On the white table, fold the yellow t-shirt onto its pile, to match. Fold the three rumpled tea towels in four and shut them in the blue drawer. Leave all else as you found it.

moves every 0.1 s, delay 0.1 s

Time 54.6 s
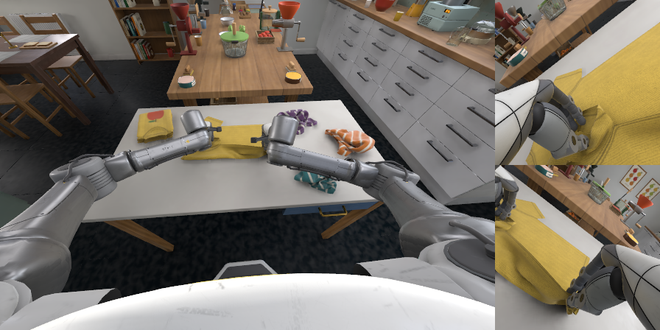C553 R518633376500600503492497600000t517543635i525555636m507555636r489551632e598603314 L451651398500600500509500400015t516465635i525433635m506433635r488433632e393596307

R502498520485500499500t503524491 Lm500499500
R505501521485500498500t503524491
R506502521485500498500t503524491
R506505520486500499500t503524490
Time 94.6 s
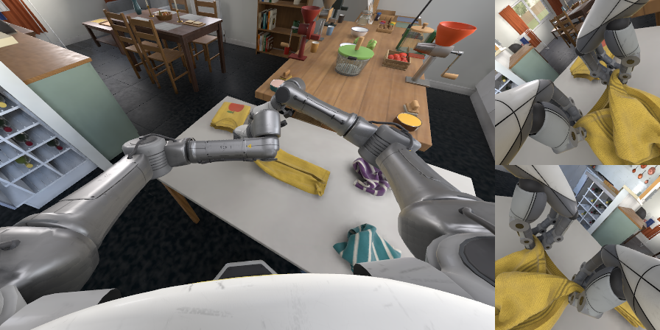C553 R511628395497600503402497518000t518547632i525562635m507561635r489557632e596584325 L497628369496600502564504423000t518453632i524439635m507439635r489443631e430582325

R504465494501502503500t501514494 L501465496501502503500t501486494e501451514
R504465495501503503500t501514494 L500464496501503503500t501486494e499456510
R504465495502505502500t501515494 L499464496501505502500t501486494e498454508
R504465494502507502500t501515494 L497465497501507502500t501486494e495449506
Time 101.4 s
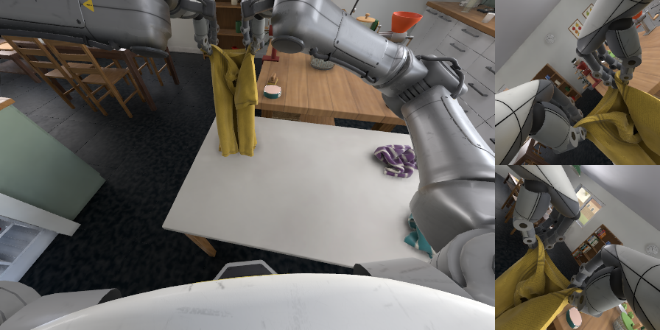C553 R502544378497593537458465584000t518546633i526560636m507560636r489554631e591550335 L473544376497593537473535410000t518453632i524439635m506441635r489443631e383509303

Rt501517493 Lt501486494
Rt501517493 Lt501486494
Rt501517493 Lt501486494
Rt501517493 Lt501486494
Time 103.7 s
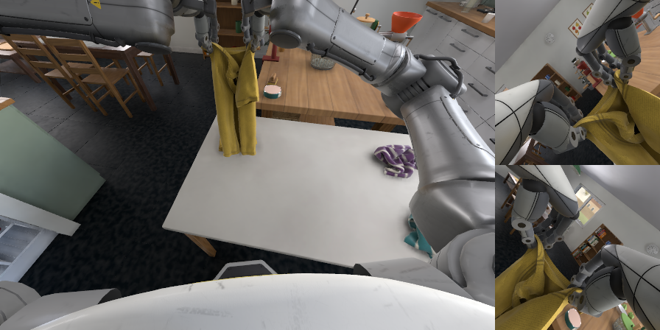C553 R502544384498593537458465584000t518546633i526560636m507560636r489554631e591550335 L473544382497593537473535410000t518453632i524439635m506441635r489443631e385510305

R499499518t501517493 L498500517t501486494
R499501518t501517493 L499501518t501486494
R499503517t501517493 L499503518t501486494
R499506516t501517493 L498505516t501486494e505506507
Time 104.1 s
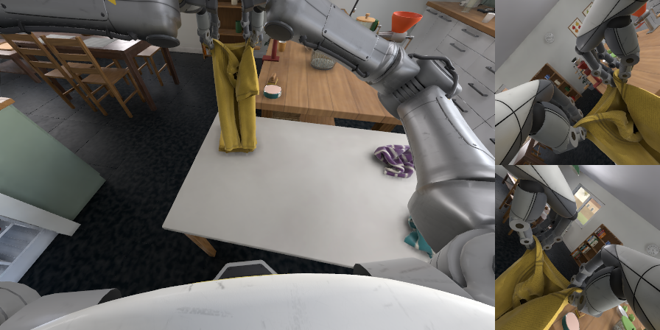C553 R502544392497593537458465584000t518546633i526560636m507560636r489554631e589551335 L472544390497593537473535410000t518453632i524439635m506441635r489443631e387512308

R499509513t501517493 L498508513t501486494e504507506
R499512510t501517493 L499512510t501486494e503511507
R499513510500500500500t501517493 L500513510t501486494e503512507
R499510513t501517493 L499511513t501486494e504510507
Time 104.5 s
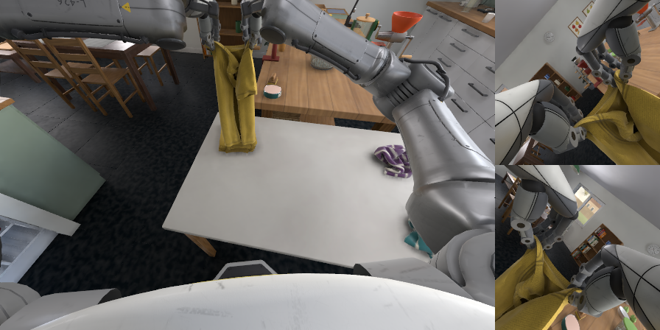C553 R501549398497593537458465584000t518546633i526560636m507560636r489554631e588554336 L472549396497593537473535410000t518453632i524439635m506441635r489443631e388515310

R499508516t501517493 L498508515t501486494e506509508
R499508516t501517493 L498508516t501486494e506509508
R499509515t501517493 L498509516t501486494
R499510514t501517493 L499510515t501486494
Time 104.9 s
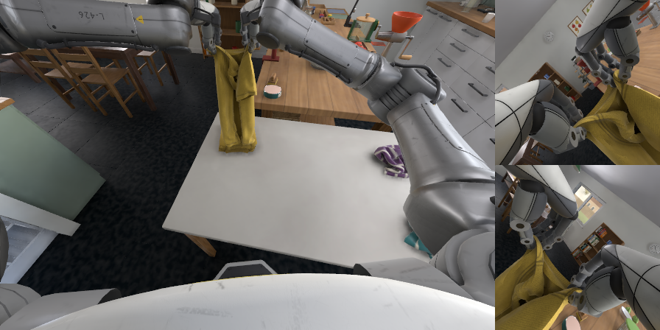C553 R501553405497593537458465584000t518546633i526560636m507560636r489554631e586556336 L471553403497593537473535410000t518453632i524439635m506441635r489443631e390518313

R499510514t501517493 L499510514t501486494
R499511513t501517493 L499511513t501486494
R499511513t501517493 L498512513t501486494
R499512513t501517493 L499512512t501486494
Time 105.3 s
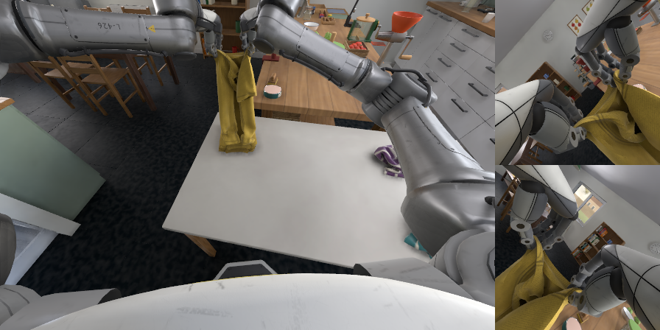C553 R500558412497593537458465584000t518546633i526560636m507560636r489554631e584559336 L470558409496593537473535410000t518453632i524439635m506441635r489443631e392522315

R499512513t501517493 L499512512t501486494
R499513512t501517493 L499512512t501486494
R499513512t501517493 L499512513t501486494
R499513512t501517493 L499513512t501486494
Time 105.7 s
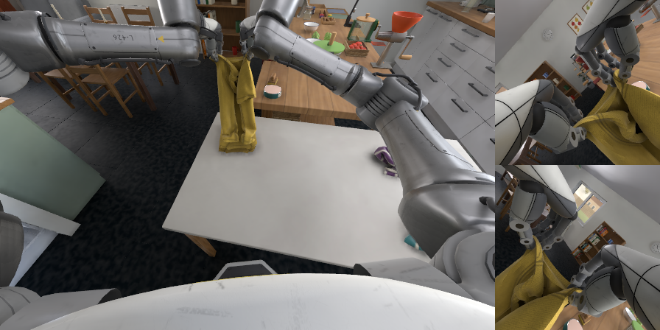C553 R499563417497593537458465584000t518546633i526560636m507560636r489554631e582561337 L470563415497593537473535410000t518453632i524439635m506441635r489443631e394526317

R499512511t501517493 L498513511t501486494e507510506
R499511510t501517493 L499511510t501486494e508508506
R499509508t501517493 L499509508t501486494e507507505
R500507505t501517493 L500507505t501486494e505508504
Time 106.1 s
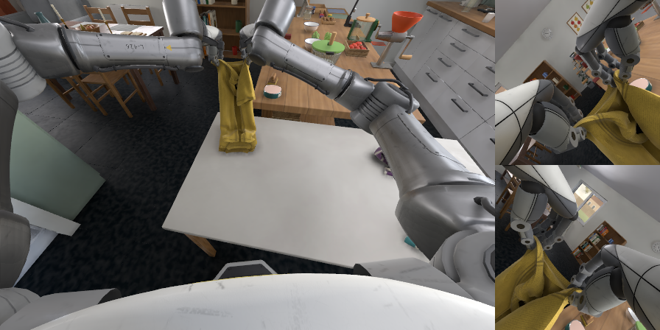C553 R499570423497593537458465584000t518546633i526560636m507560636r489554631e580564337 L470570421497593537473535410000t518453632i524439635m506441635r489443631e397530319

R500504503t501517493 L499504503t501486494
Rt501517493 Lt501486494
Rt501517493 Lt501486494
Rt501517493 Lt501486494
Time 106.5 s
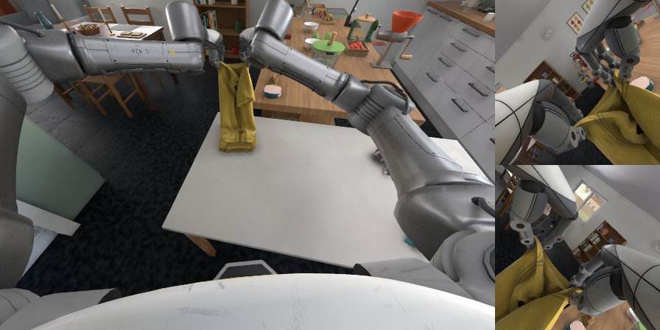C553 R499571425497593537458465584000t518546633i526560636m507560636r489554631e579565337 L469571422497593537473535410000t518453632i524439635m506441635r489443631e397531320

Rt501517493 Lt501486494
Rt501517493 Lt501486494
Rt501517493 Lt501486494
Rt501517493 Lt501486494
R500501500t501517493 L500501500t501486494
R500504503t501517493 L500504504t501486494
R499508508t501517493 L499508508t501486494
R499513512t501517493 L499512511t501486494
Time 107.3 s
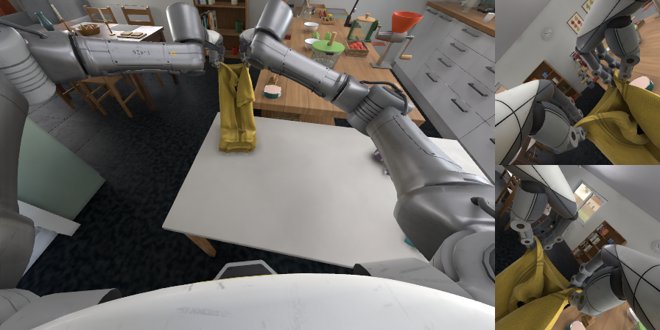C553 R499572426497593537458465584000t518546633i526560636m507560636r489554631e579565337 L469572423497593537473535410000t518453632i524439635m506441635r489443631e398532321

R499515513t501517493 L498515513t501486494
R499516513t501517493 L499516513501499499500t501486494
R499516513t501517493e491504501 L499516513t501486494
R499516513t501517493 L498515513t501486494
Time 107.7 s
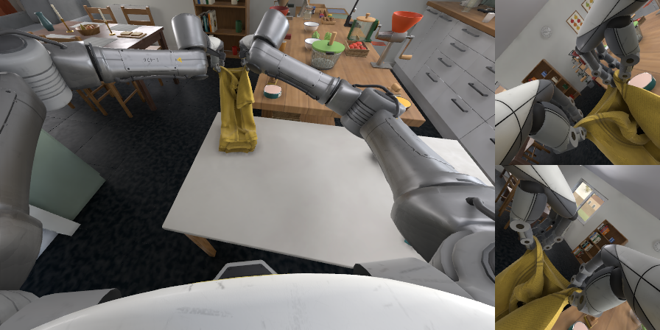C553 R498580432497593537458465584000t518546633i526560636m507560636r489554631e575568337 L469580430497593537474535410000t518453632i524439635m506441635r489443631e402538323

R500515514t501517493 L499516514t501486494
R499516514t501517493 L498516514t501486494
R499517511t501517493 L499517511t501486494e515512507
R500517504t501517493 L499517505t501486494
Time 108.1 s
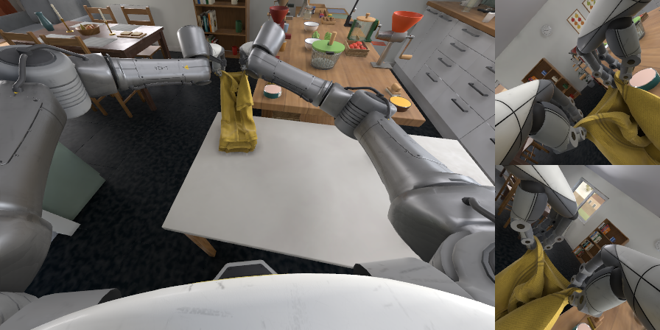C553 R497587439497593537458465584000t518546633i526560636m507560636r489554631e571570338 L468587436497593537474535410000t518453632i524439635m506441635r489443631e406543325

R500517496t501517493 L501516496t501486494
R501515488t501517493 L501516488t501486494
R501515483501500501500t501517493 L501515483t501486494
R502513481502500501500t501517493 L501514481501500500500t501486494
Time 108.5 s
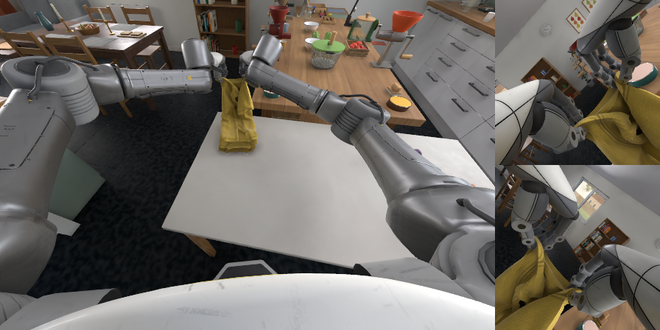C553 R498594438497593537458465584000t518546633i526560636m507560636r489554631e572574336 L468593435497593538474536410000t518453632i524439635m506441635r489443631e405547325

R502513481t501517493 L502512480502500500500t501486494
R503512480501500500500t501517493 L502512479t501486494
R502512479502500500500t501517493 L502512479501500500500t501486494
R501512480t501517493 L502512480502500501500t501486494e493510496
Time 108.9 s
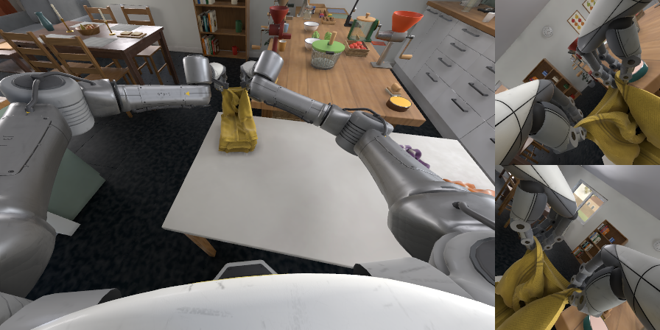C553 R498600429496592540459462583000t518547633i526560636m507560636r489554631e579583332 L469600426497592540474538411000t518453632i524439635m506441635r489443631e398553322

R502513481501500500500t501517493 L502513481t501486494
R502513481501500500500t501517493 L502513482501500500500t501486494
R502514481502500500500t501517493 L501515481501500500500t501486494i499512496
R501514482t501517493e507512492 L502514482502500500500t501486494
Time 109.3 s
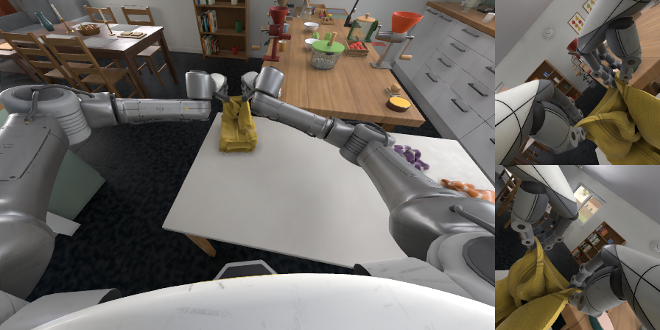C553 R499606421496591542459460582000t518547633i526560636m507560636r489554631e583590328 L470606419496591542474540412000t518453632i524439635m506441635r489443631e395559320

R502515483501500500500t501517493 L502514482502500500500t501486494
R502515483502500500500t501517493 L502514483t501486494r500501500
R501515483t501517493 L501515483501500500500t501486494
R501515482501500500500t501517493 L501516483502500500500t501486494
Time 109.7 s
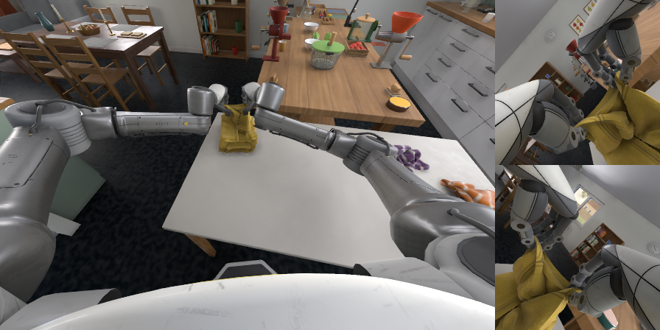C553 R500613414496589545459458581000t518547633i526560636m507560636r489554631e586597324 L470613412496590544474542413000t518453632i525439635m506441635r489444631e392565318

R502515483502500500500t501517493 L501515483502500500500t501486494e497513496
R501516483t501517493 L502516483502500500500t501486494
R502516483502500500500t501517493 L502516483502500501500t501486494
R501516484502500500500t501517493 L502516483502500501500t501486494
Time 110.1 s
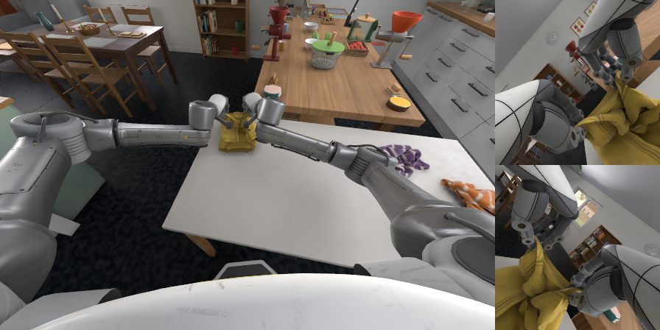C553 R500619408496588547459456580000t518547633i526560636m507560636r489554631e588603319 L471620405496588547474545414000t518453632i525439635m506441635r489444631e390571315

R501516484502500500500t501517493 L502515484502500500500t501486494
R501516484503500500500t501517493 L501516484502500500500t501486494
R502516485503500500500t501517493e504513487 L501516485503500500500t501486494
R502515486502500501500t501517493e504511488 L501515486503500500500t501486494
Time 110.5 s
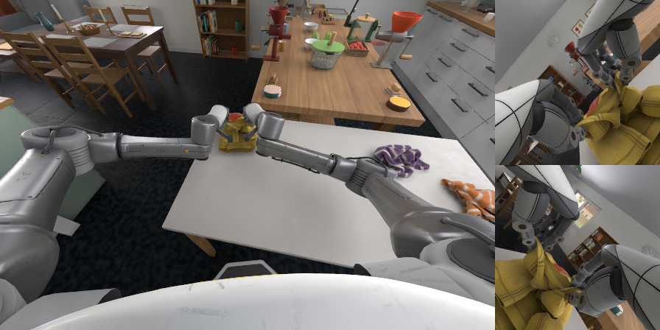C553 R501627401496586550459452578000t518547633i526560636m507560636r489554631e590610313 L472626399495586550474547416000t518453632i525439635m506441635r489444631e389578312

R501513489502500500500t501517493 L502513488502500500500t501486494
R501510491502500500500t501517493 L501510491t501486494
R501506494t501517493 L501505494501500500500t501486494
Rt501517493 L500502497t501486494
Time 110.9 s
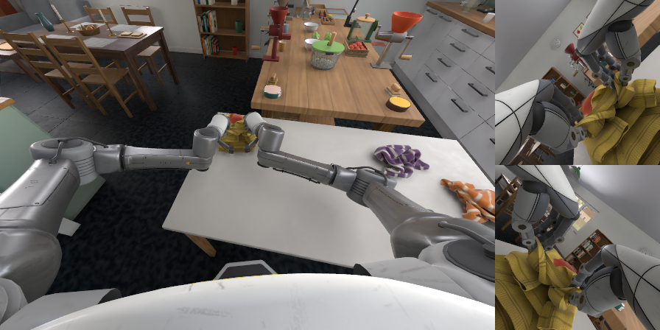C553 R501632398495585553459450576000t518547633i526560636m507560636r489554631e591614309 L472632395496585552474550417000t518453632i525439635m506441635r489444631e389582311

Rt501517493 Lt501486494e501497502
R500499499t501517493 Lt501486494
Rt501517493 L500499499t501486494
Rt501517493 Lt501486494
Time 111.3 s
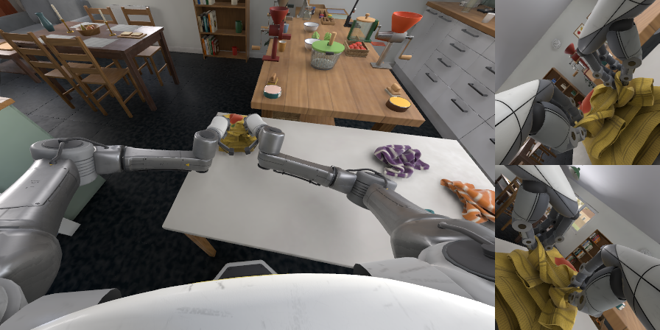C553 R501632397495585553459450576000t518547633i526560636m507560636r489554631e591614309 L472632394496585553474550417000t518453632i525439635m506441635r489444631e389582311

R501499498t501517493 L500499498t501486494
R501500496501500500500t501517493 L500500496501500501500t501486494
R502501494t501517493 L500502493t501486494
R503503492502500500500t501517493 L500503491502501501500t501486494
R504504491502500500500t501517493 L500503490t501486494
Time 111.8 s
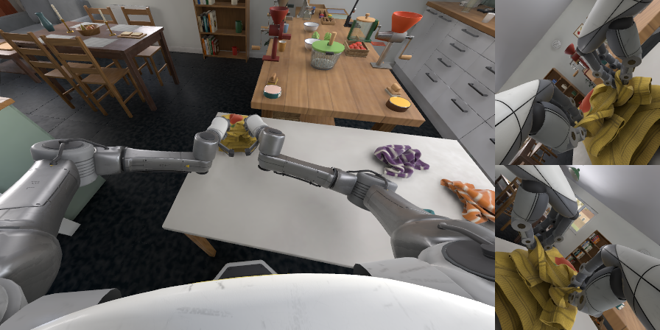C553 R502633396495584554459449576000t518547633i526560636m507560636r489554631e591615308 L472633393495584553474550418000t518453632i525439635m506441635r489444631e389583310

R503505491503500500500t501517493 L500504491502500500500t501486494m500505498
R502505492t501517493 L500505492503500500500t501486494
R502506493502500500500t501517493 L499506493503500501500t501486494
R501505494502500500500t501517493 L499506494t501485494
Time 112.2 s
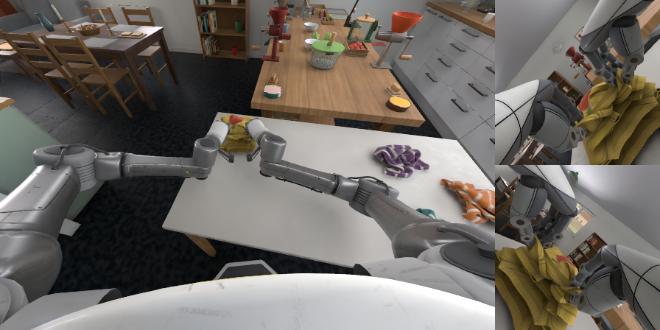C553 R503635392495582557459446574000t518547633i526560636m507560636r489554631e593619303 L472635389495582557473554420000t518453632i525439635m506441635r489444631e388587308

R501505495502500500500t501517493 L500504495501500500500t501485494
Rt501517493 L500503496501500500500t501485494
R500500498t501517493 Lt501485494
Rt501517493 Lt501485494
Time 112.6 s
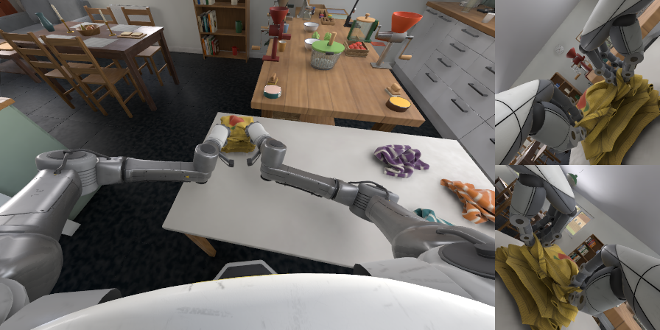C553 R503637391495581559459445573000t518547633i526560636m507560636r489554631e593620301 L472637388494581558472555421000t518453632i525439635m506441635r489444631e388588307

Rt501517493 Lt501485494
Rt501517493 Lt501485494i497512495r500501500
R501499499499500500500t501515494i497488495r500501500 L500498499499500500500t501487495i498511496r500499500
R501499499497500500500t500505497i498495497m499499498r500506500 L500498500498500499500t499497498i499505498m501500499r500495500
R501498500495500500500t498491500i499504499m500506499r500512500 L499497501495500499500t498510501i500496499m501493500r500489500
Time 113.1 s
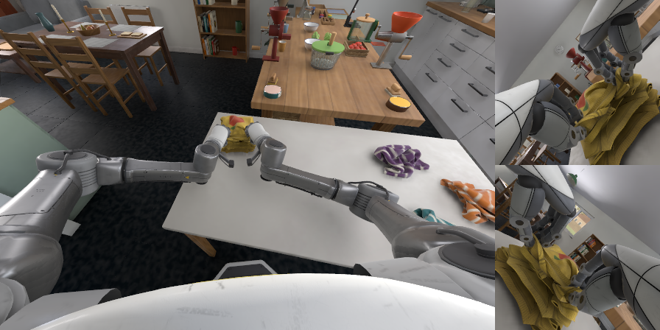C553 R503637391495582558459446573000t518547633i526561636m507560636r489555632e593620302 L472637388495582557472554421000t518452632i525439636m506440635r489444631e388588307

R501497501493500499500t498486501i499508499m500508499r500509499 L498497501493500499500t497515502i500493500m501491500r500488500
R502496502491501499500t497485502i499508500m500508500r500509500 L499496501492500499500t497515502i500492500m500492500e500485507
R501496501491501499500i500507500 L500496501491500499500t499508501m500496500
R500495501491500499500t499497500i500503500r500504500e501484515 L500495501491500499500i500499500m500499500
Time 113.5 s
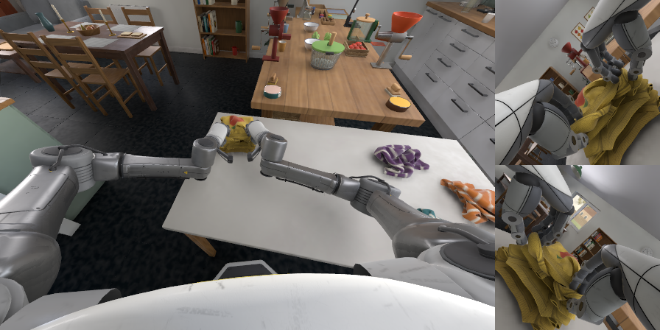C553 R504637391496587550459453578017t516535634i525567635m507568635r489565631e594617305 L472637389496586550473547416017t516465634i525433635m507432635r489432631e387584309

R500496501491500499500t499497500i500504500m500503500r500506500e501484515 L499496501491500499500t499503500i500497500m500497500r500496500
R501496501491500499500t499494500i500506501m500506501r500508500 L499496501491500500500t499506500i500493500m500494500r500493500
R501496501491500499500t499491500i500509500m500509500r500510500 L499496501491500500500t498509500i500490500m500491500r500490500
R500496502491500500500t498489500i500510500m500511500r500511500 L499496501491500499500t498511500i500489501m500489501r500489500
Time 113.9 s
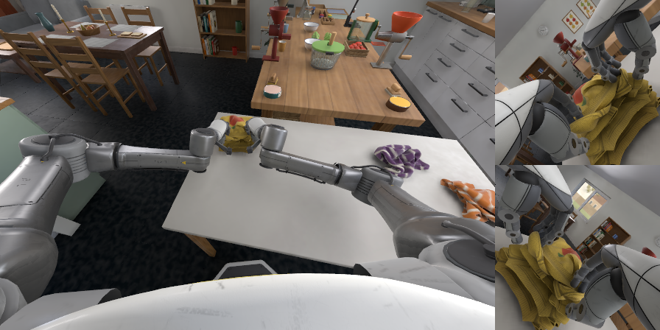C553 R504636392497593536458466584030t515528634i525574636m507574635r489575631e594609312 L471635389497593537473534410029t515472634i525427635m507426635r488426631e387576312

R500497502491500500500i500508500 L500496502491500499500i500492500m500491500r500491500
R500497501491500499500m500505500 L499497502491500499500t499505500i500495500
R500496501491500499500 L499497501491500499500
R500496502491500499500 L499497501491500500500
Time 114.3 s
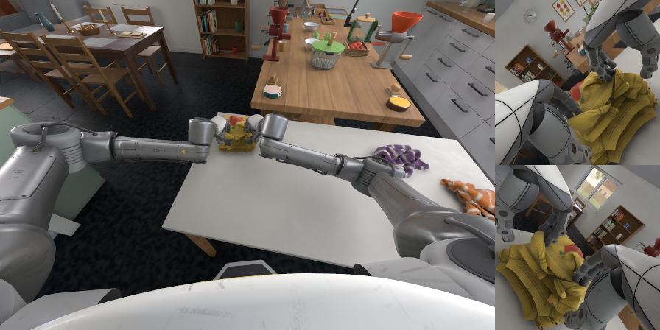C553 R504635392497597525458476588048t513519634i525583635m507583635r489584631e593605315 L471635390498597525474524406047t513481634i525417635m507417635r488416631e387572313

R501497502491500499500 L499496502491500500500t500501500
R501497502491500499500 L500497502491500499500
R501497502492500499500 L499497501492500499500
R500497501493500500500 L499497501494500500500e506487506
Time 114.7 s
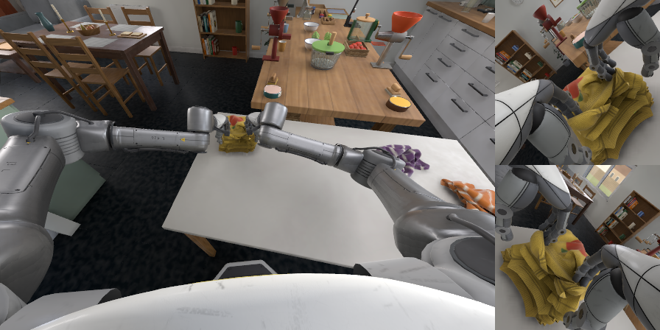C553 R504635393499599512458489590049t513518634i525583636m507584635r489584631e592600319 L471634390499599512474511404049t513482634i525417635m507416635r488416631e389566316

R500498500495500500500 L499497500495500500500
R500498500497500499500 L500497500497500500500
hold
hold
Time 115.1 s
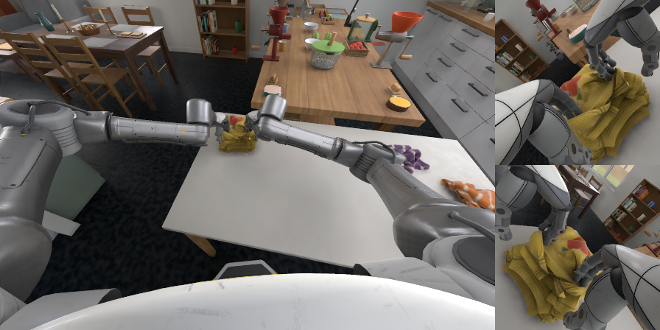C553 R504634393500600504458497591049t513518634i525583636m507584635r489584631e590597322 L470634390500600504474504404049t513482634i525417635m507416635r488416631e390562317

hold
R500499499
hold
R500498500499500500500t500498500i500502500m500502500r500503500 L500498500498500500500t500503500i500497500m500497500r500497500
R500495502496500500500t499494500i500506500m500506500r500506500 L500496502495500499500t499506500i500493500m500494500r500494500
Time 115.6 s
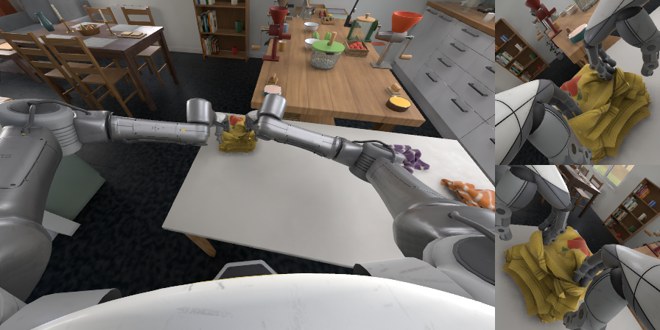C553 R504634393500600503458497591050t513518634i525584635m507584635r489584631e590597322 L470633390500600503474503404050t513483634i525416635m507415635r488415631e390561318

R500492505492500500500t499491500i500509500m500509500r500509500e494484511 L500493504492500499500t499509499i500490500m500491500r500491500
R500492506489500499500t498489500i500511500m500510500r500510500 L499493506490499499500t498511499i500489500m500489500r500489500
R500494506489500499500t498490500i500510500m500510500r500510500 L499495506489499499500t498509500i500491500m500491500r500491500
R499499505492500499500m500506500 L500500505491500499500t499506500
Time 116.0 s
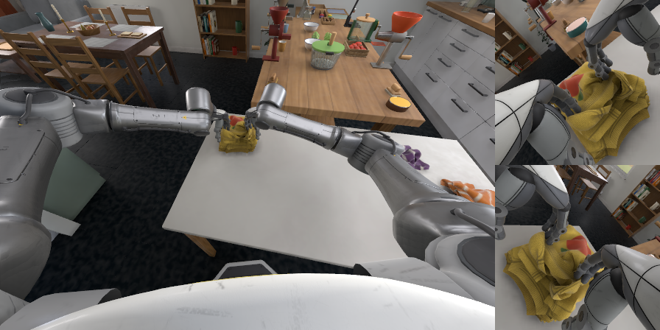C553 R504632395501600491458509590070t512508634i525594636m507594635r489595631e588592325 L470632392501600491475492404071t512493634i525405635m507405635r488404631e393557319

R500503504495500500500 L500503504494500500500
R500507502497500500500 L500507501497500500500
R500509500498500500500 L500509499499500500500
R500509498 L500510498
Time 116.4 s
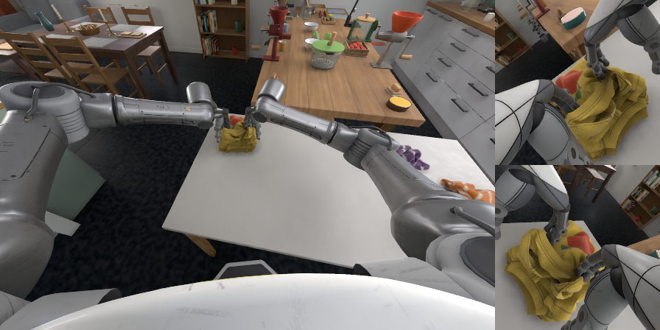C553 R504634396501599483458516589079t511503634i525598636m507598635r489599631e585590328 L470634393502598483474484405079t511497634i525401635m507402635r488401631e396555321

R500508497 L500508497
R501505495 L500504495500500500500
R501502492m500501500 L501501492
R501501489 L501500490e499498500
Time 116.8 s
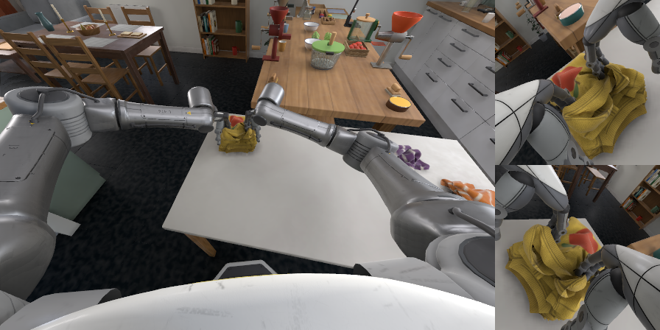C553 R504637395501599483458516589080t511503634i525599635m506598635r489599631e585592327 L470637392502598483474484405079t511497634i525401635m507401635r488401631e397557321

R501501487 L501500488i500501500
R501501487 L501499487
R501501487i500497500 L501499487
R502501486 L501500488
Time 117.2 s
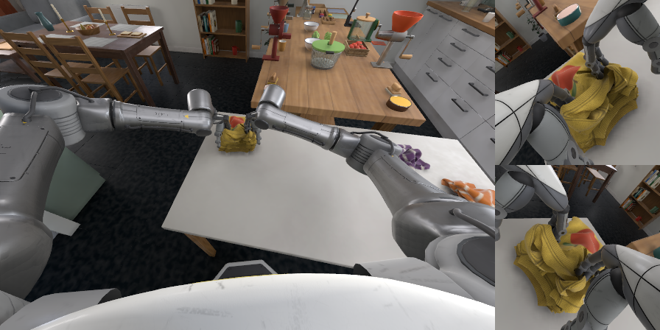C553 R504636391501599484458515589081t511503634i525601635m506600635r489599631e587593325 L471636387502599483474484405079t511497634i525401635m507401635r488401631e394556320

R502501487i501496500 L501500488
R501501488m500499500 L501500489i499501500
R501501488m500498501 L501500489
R501502488 L500500489
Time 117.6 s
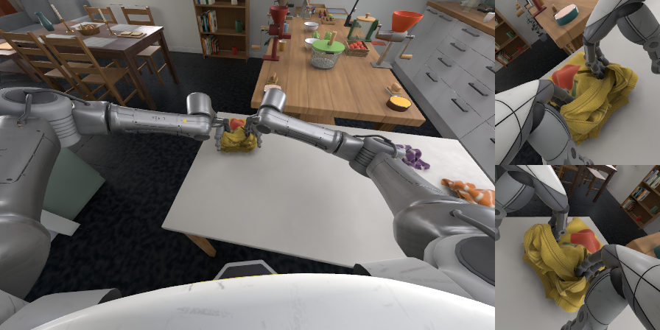C553 R505636386501599483458515589080t511503634i525599635m506599635r489599631e590595323 L471637383502599483474484405079t511497634i524401635m507401635r488401631e392557319

R502502489i500497501 L500500489
R502502489 L500500490
R502502490i499496501 L501501491
R501502492m500498500 L501501493i501502500
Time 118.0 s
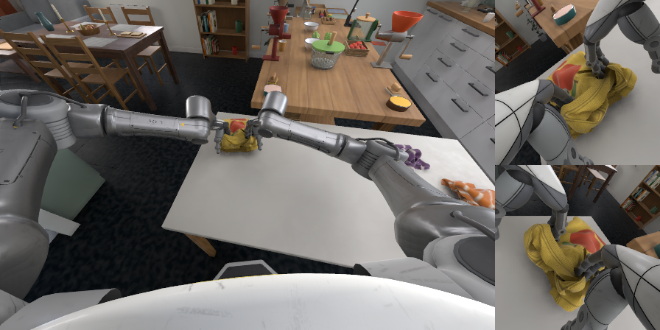C553 R505636382500599484458515589080t511503634i525600635m506599636r489599631e592596322 L471637379502599483474484405079t511497634i524401635m507401635r488401631e390557318

R501502494 L500500495i501502501m499500501
hold
hold
Ri500496500m500498499
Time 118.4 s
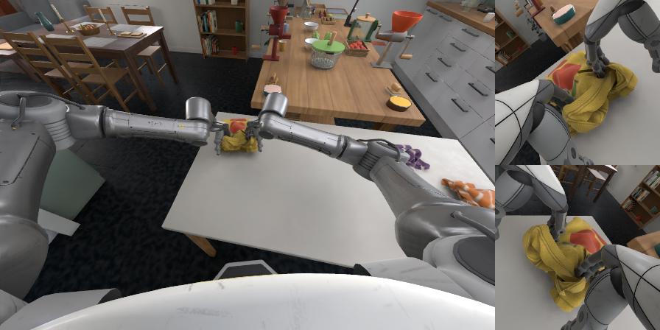C553 R505636381500599484458515589079t511503634i525599635m506598635r489599631e592596322 L471637378502599483474484405079t511497634i525402636m506401636r488401631e390557318

Li500503500
Ri500496500 Lm500500499
hold
R501502500 L500500501m501500499
R501502502m500500501 L500500504
R501502505 L500499506
R501502507498500499500e493494505 L499499508m500500501
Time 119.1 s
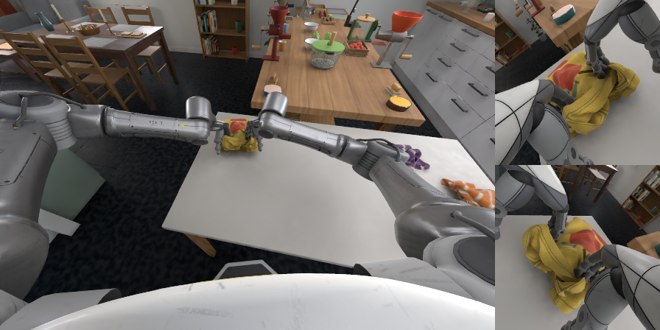C553 R505637382500599483457515589078t511503634i525597635m506597635r489599631e592596322 L471637379502598483474484405078t511497634i525404636m507402635r488401631e390557318

R501503509498500498500e493492506 L499500510500500501500i499499500m500499501
R501503510m500503500 L499500510
R501502509i499503500m500504500 L499500509i499498500
R501502509i499505500m500505500 L499499509i500497499
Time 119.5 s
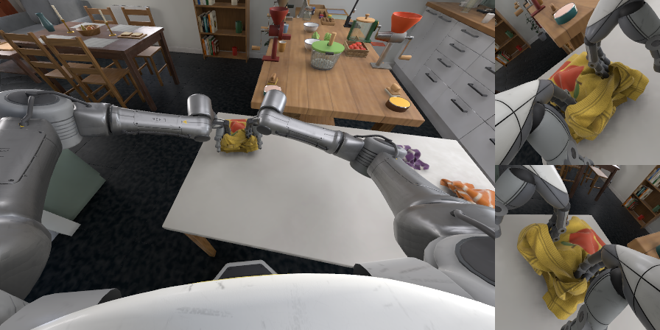C553 R505637386502598482457517589075t511503634i525593635m507595635r489599631e590594324 L471638384501598482474483405078t511497634i525404636m507401636r488401631e392558319

R501502509i499506500m500506500 L499499510
R501501510i499505500m500506500 L499499510i500497499m500500499
R500501510i500505500m500507500 L499499509i500497500
R500501509m500506501 L499499508500500500500
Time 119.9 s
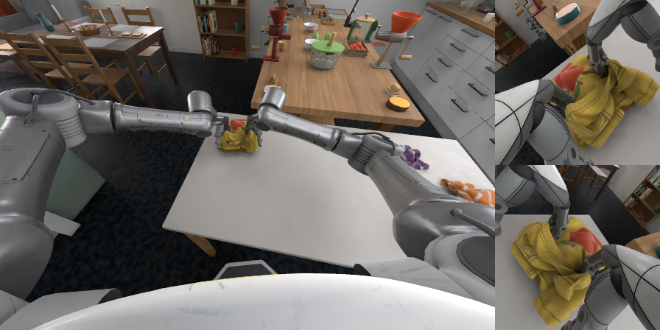C553 R506638391502598482458517589079t511503634i524597636m507598635r489599631e588593326 L470637388501598482474483405079t511497634i525401635m507402635r488401631e395557321

R500501508i500504500 L499499508
R501500508i500504500 L499499507
R501500506 L499500505
R500501504m499504500 L499500504e505497503
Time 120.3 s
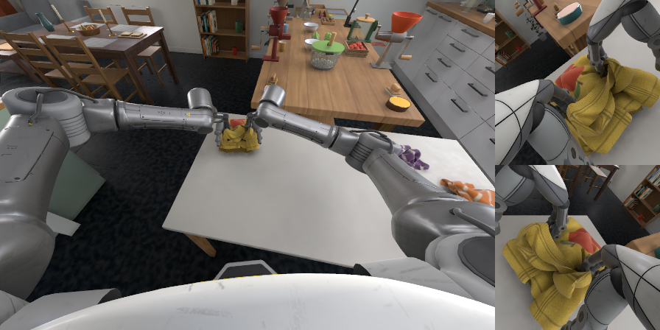C553 R506638394502598482457517589080t511503634i524600636m507600636r489599631e586592327 L470637391501598482474483405079t511497634i525401635m507402635r488401631e396557321

R500501502m499503500 Le505497503
Ri501502499
Li501500500
hold
